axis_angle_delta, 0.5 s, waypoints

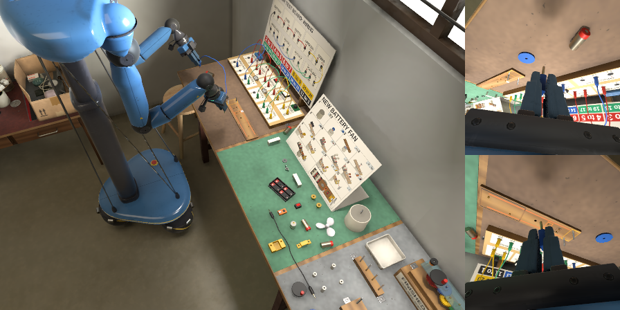R 454 -181 143, 39 12 -91, -60 78 -15, 10. L 452 187 141, 41 -39 -82, 73 68 4, 10. Base. Camera 37 -1303 1339, 23 56 -80, 92 -38 0

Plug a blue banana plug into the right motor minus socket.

right position: 11.2 14.1 2.0; rotation: 0.77 -0.47 -0.44 21.5; gripper: 0.0
left position: 11.4 -1.1 2.1; rotation: -0.23 -0.14 0.96 20.8; gripper: 0.0
base: 0.0 0.0 0.0
